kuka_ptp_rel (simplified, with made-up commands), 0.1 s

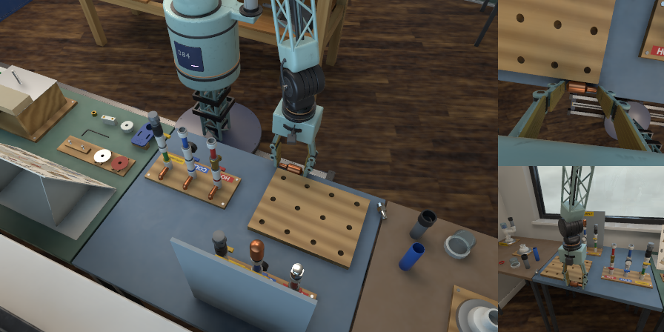R joints -53 48 110 0 22 -129, 470 577 32, 0 0 -100, 2 -100 0, 85. Torso joints 162. Base. Camera 1170 773 977, -54 -27 -80, -42 91 -2

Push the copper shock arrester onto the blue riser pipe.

PTP_REL {A1 -0.19, A2 -0.05, A3 0.14, A4 -1.16, A5 -0.30, A6 1.76}
GRIP(45.4)
